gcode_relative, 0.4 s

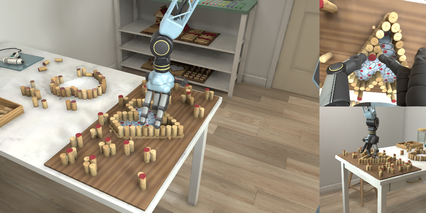R 608 -333 81, -2 0 -100, 30 96 -1, 31, tips 0 -29 176, 30 116 165, 0 25 178, -30 116 165. Camera 534 640 722, 7 -84 -54, -99 -10 2

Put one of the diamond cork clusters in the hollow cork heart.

G91 G1 X17.3 Y24.3 Z28.0 A0.3 B0.2 C-3.8 S30.5
M100 (index) 0.0 4.1 -4.0
M100 (ring) 0.0 4.1 -4.0
